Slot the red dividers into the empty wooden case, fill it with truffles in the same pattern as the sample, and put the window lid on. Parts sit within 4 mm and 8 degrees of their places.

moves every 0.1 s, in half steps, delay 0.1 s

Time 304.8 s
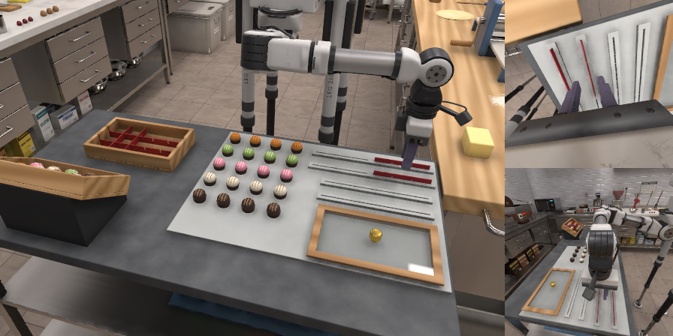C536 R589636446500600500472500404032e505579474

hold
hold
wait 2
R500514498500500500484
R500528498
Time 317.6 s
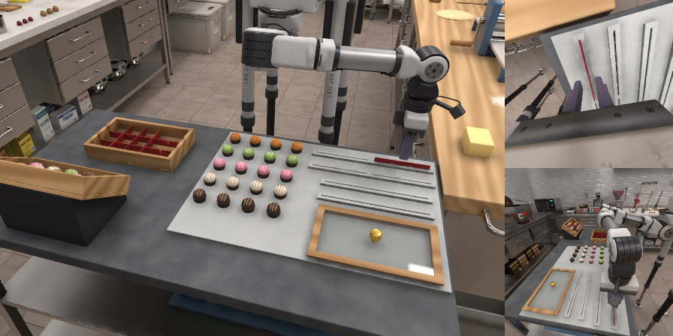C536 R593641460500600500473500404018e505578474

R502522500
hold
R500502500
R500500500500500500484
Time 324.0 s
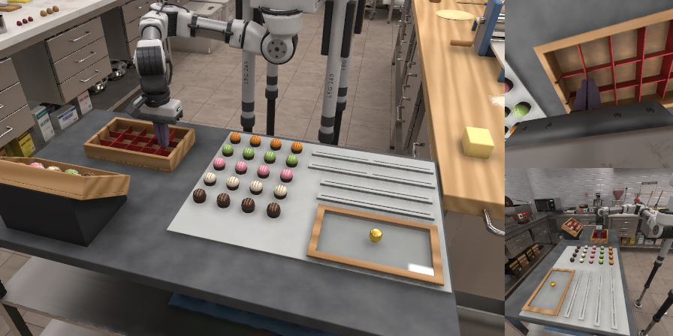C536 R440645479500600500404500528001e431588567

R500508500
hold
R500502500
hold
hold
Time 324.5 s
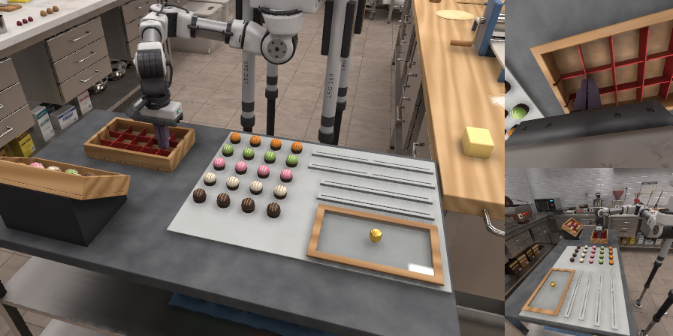C536 R440646479500600500404500528001e431588567

R500500500500500500512
hold
hold
hold
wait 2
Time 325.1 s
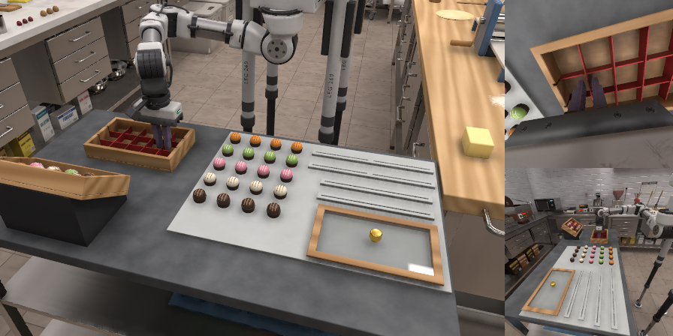C536 R440646479500600500404500528013e431588567

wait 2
R500486500
R502470498e501492496
R512452481500494500500
R525442457500484500528
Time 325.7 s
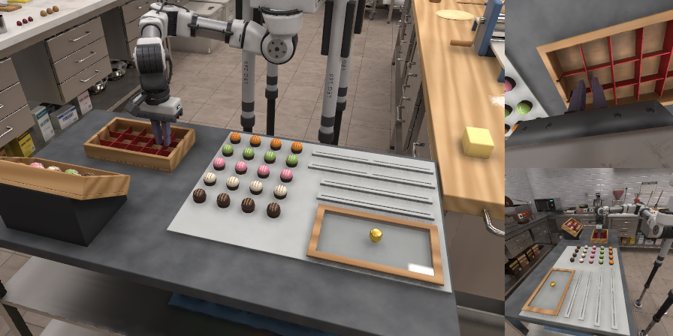C536 R441642478500600500404500527013e431587567

R541452427500470500500
R556472402502458500500
R562488390500452500500
R564498390500452500500
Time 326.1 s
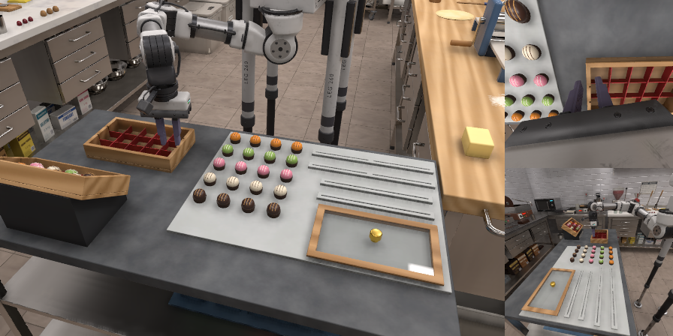C536 R451633460500600501400500502031e432583550

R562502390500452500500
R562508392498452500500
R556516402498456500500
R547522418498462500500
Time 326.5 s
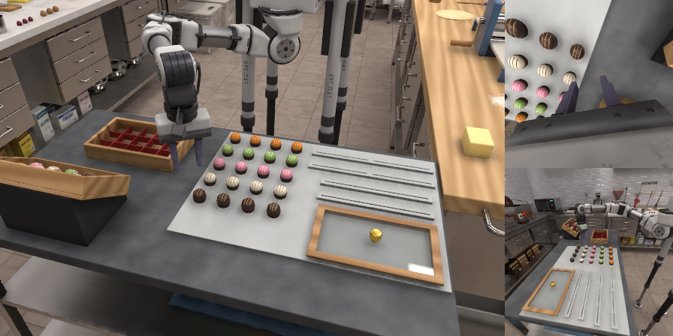C536 R464634437500600501406500466041e439584524

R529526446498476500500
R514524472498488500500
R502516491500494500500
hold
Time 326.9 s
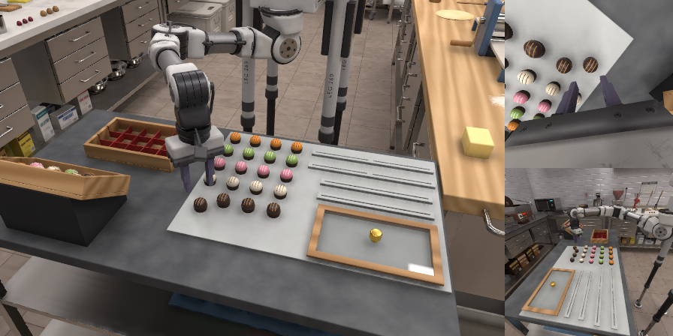C536 R470639427500600500413500451041e445587512

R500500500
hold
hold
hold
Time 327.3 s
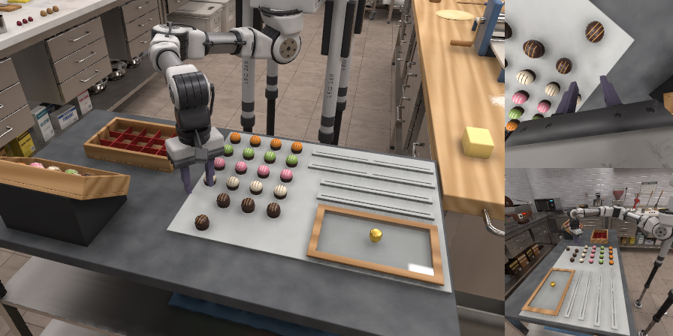C536 R470639427500600501413500451041e445587511

R502500491500506500495
R503500479500512500500
R507500459498522500500
R509504447498532500500
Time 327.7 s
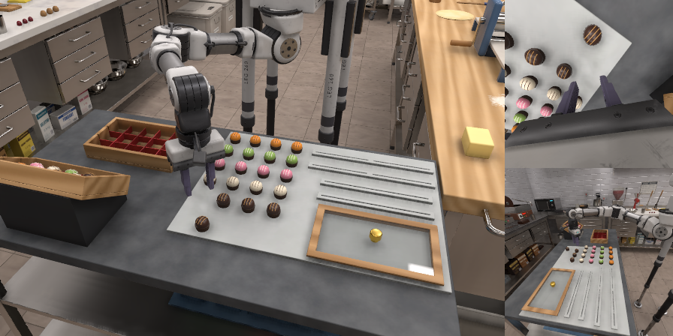C536 R470639423500600501410500457041e446587509

R509516447500532500500
R507526456500526500500
R505528474498516500500
R501522494
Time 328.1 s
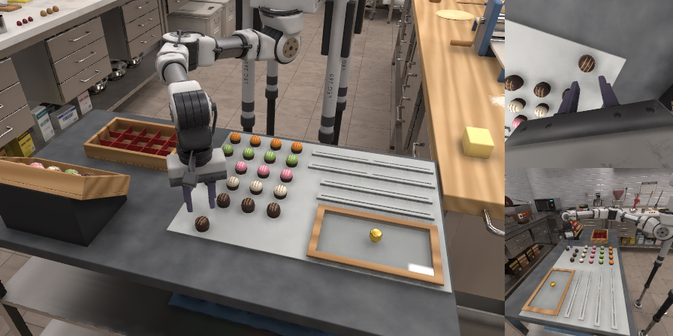C536 R472643413501600501403501477036e453589500

R498512500
hold
hold
R502500500500500500489
hold
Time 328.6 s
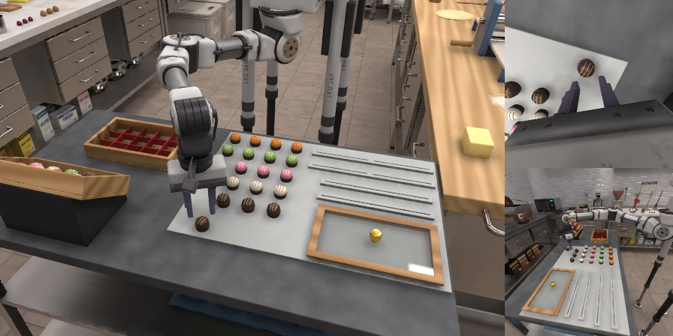C536 R472645412500600500402500478036e453591500

R500500500
hold
hold
hold
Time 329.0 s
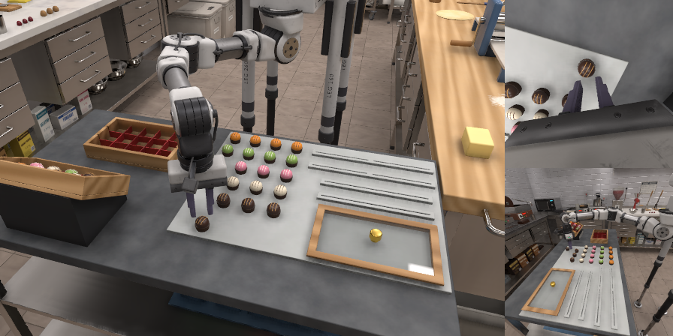C536 R472645412500600500402500478025e453591500

hold
hold
R500500500500500500516
hold
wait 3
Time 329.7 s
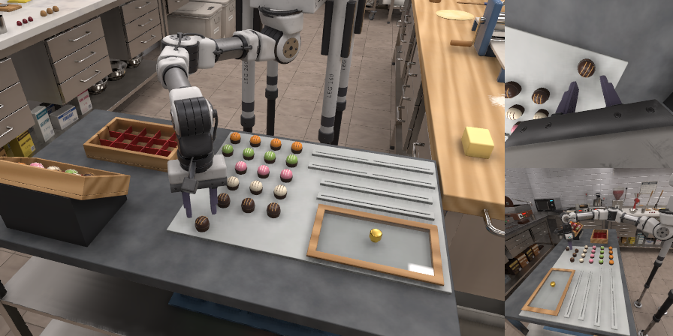C536 R472645412500600500402500478041e453591500

hold
R500494500
R500482500
R500472500
R500470500
R500478500
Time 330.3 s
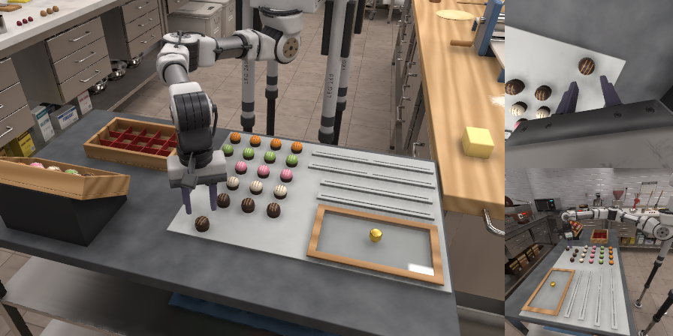C536 R472642412500600500402500478041e454589500

hold
hold
hold
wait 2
R502500489500500500495
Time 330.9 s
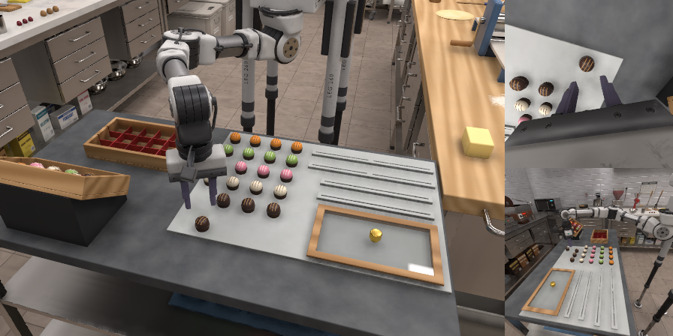C536 R472639412500600500402500478041e454587499

R505502476
R507512466
R508524461
R505528474
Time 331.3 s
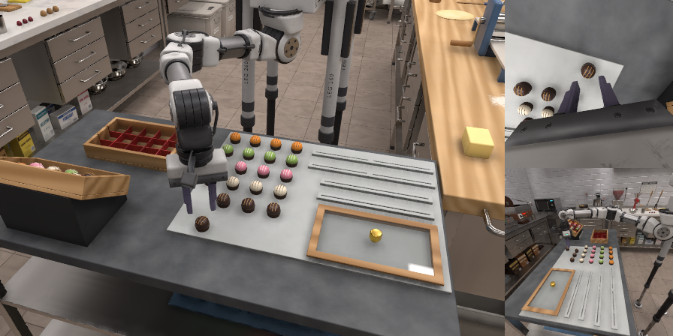C536 R473640408500600500402501478036e458588495

R502526489
R498514498
hold
hold
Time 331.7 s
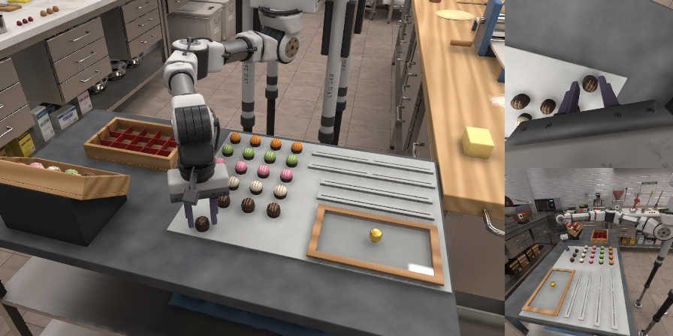C536 R473645404500600500402500478036e460591492

R500500500500500500489
hold
hold
hold
hold
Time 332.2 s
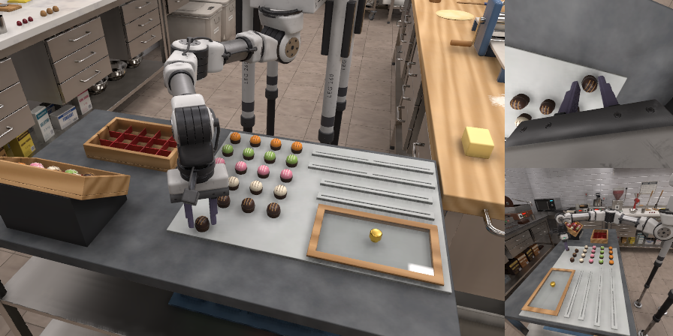C536 R473645404500600500402500478028e460591493

hold
R502500500500500500497
hold
R500500500
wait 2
R500486500
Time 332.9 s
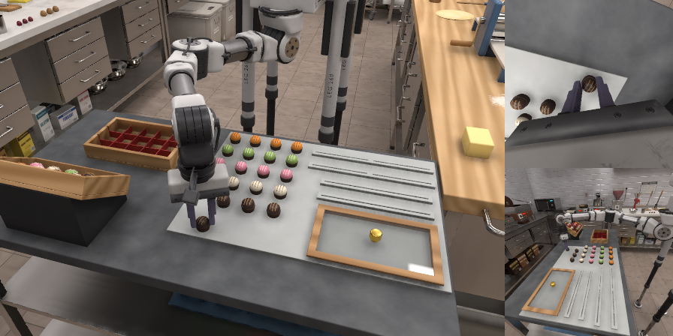C536 R473645404500600500402500478027e460591493

R497470503500498500500
R484450518500492500500
R467440534500484500500
R447448555500466500500
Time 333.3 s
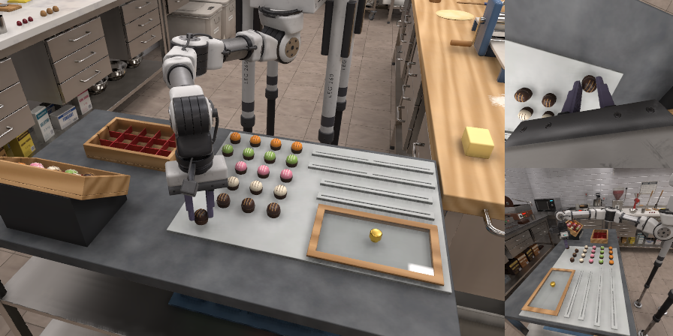C536 R472639406500600500403500476027e459588494

R432464570500448500500
R421482579502442500500
R421490579502442500500
R421496579502442498500
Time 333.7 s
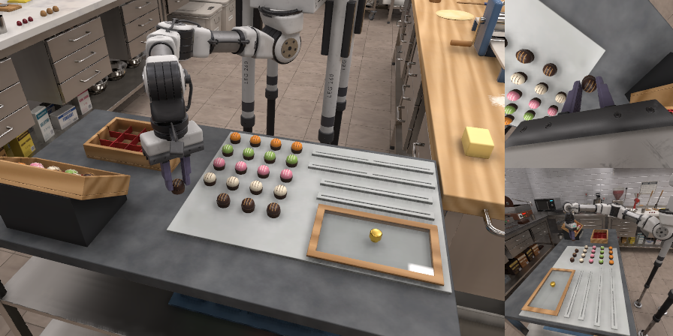C536 R458631420500600500417499444027e448584508

R421498579502442498500
R420500581502442500500
R422500581502442500500
R422500581502440498500e471516574
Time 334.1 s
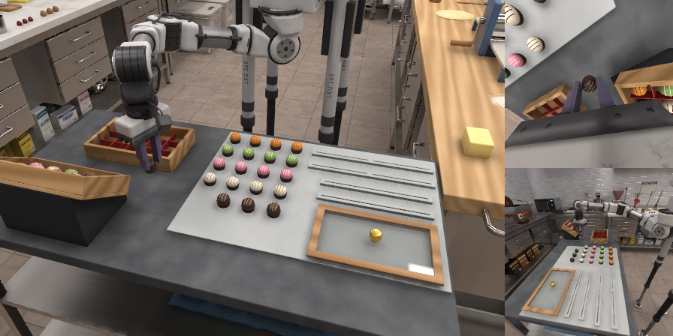C536 R440630438500600500449500414027e438585526

R421502579502440498500
R421502579500442500500
R422500581500442500500
R422502581502442500500e491498572
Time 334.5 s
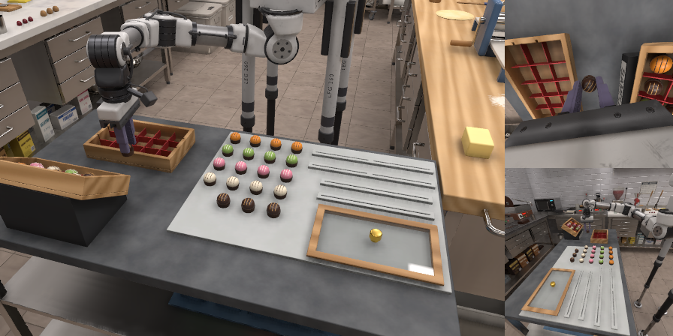C536 R421630458500600499497499400027e432588547

R421506579502442500500e496486564
R426510574502446500500e498492558
R437514565500452500500
R457516544500466500500
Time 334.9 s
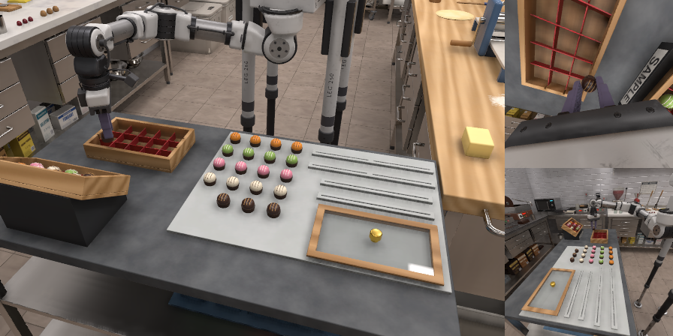C536 R405632475500600500538500407027e431587560

R477516524502482500500
R492512510
R498504502
R500500500500500500500
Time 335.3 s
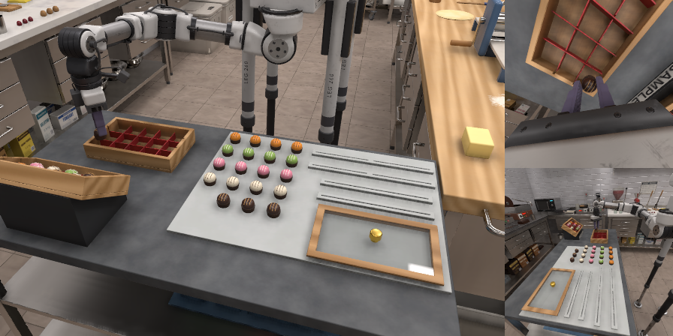C536 R400635480500600500549500413027e431589562

hold
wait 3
R500508500
R498520500
R498534500
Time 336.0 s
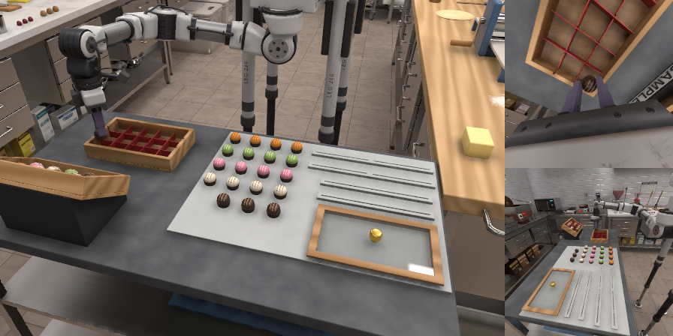C536 R400635479500600500549500413027e431589562

R498540498
R498534500
R498520500
R498508500
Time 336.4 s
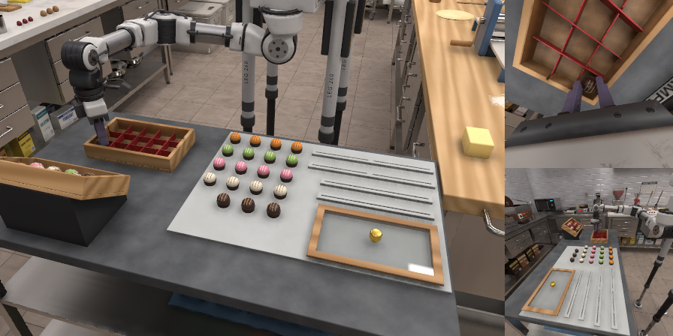C536 R400643479500600500549500413027e430593562

R500502500498500500504
hold
R500500500500500500500
hold
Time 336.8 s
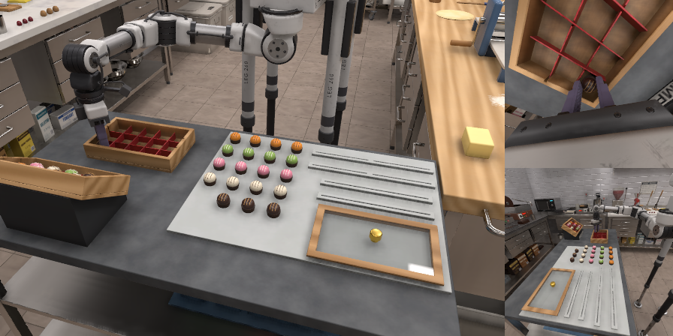C536 R400644480500600500549500413027e430593563

hold
hold
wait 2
R502492502
R505484503
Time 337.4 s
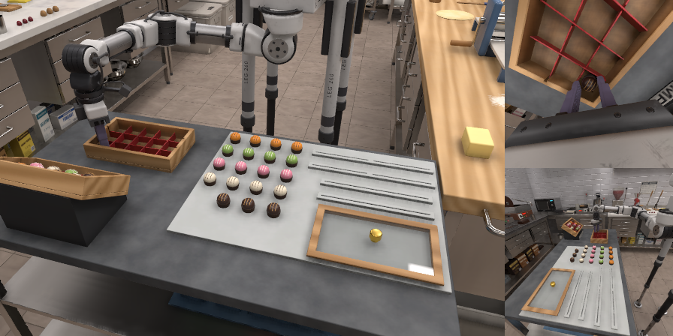C536 R400644480500600500549500413031e430593563

R504476501
R506470501
R530466504500494500500
R561464509500488500510
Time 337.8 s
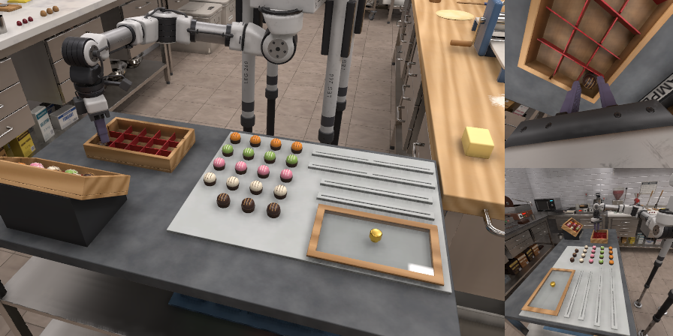C536 R401638480500600500549500413031e431590564

R593474512500480500500
R613486512502472500500
R620494514502468498500
R622498516500466498500
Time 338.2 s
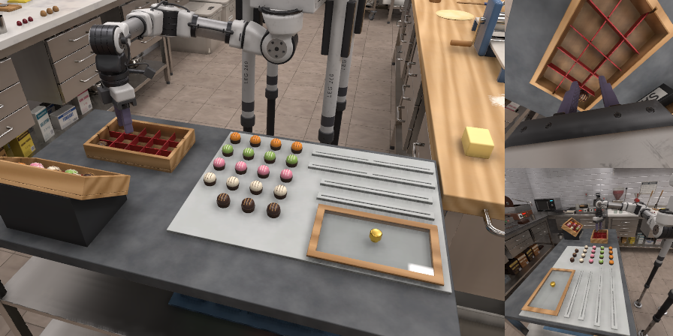C536 R419633482499600500561501421041e431588569

R624500515500466498500
R624500513502468498500
R624502513502468498500
R624502513502466498500
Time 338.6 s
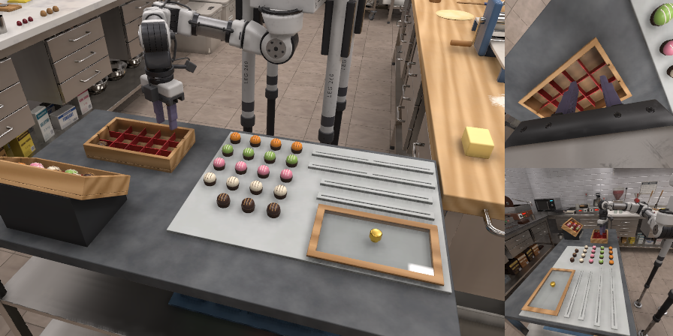C536 R450633486499600500581501441041e432587571

R624504513500466498500
R622508514500468498500
R609516513502470498500
R592522510502474498500
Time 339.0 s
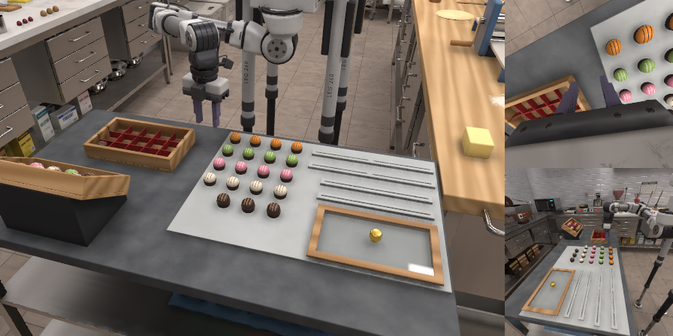C536 R473634489499600500591501460041e431587566

R561524505500484498500
R531522503500492498500
R513514501
R504504499500498500500
